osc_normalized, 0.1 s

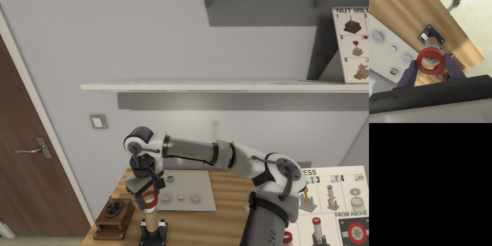R 545 150 211, 0 0 -100, -87 50 -1, 56. Base. Camera 262 8 607, 92 7 -38, 8 -100 0

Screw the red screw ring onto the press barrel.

[-0.001, 0.000, -0.004, -0.001, 0.001, 0.007, 0.04, 0.000, 0.000, 0.000]
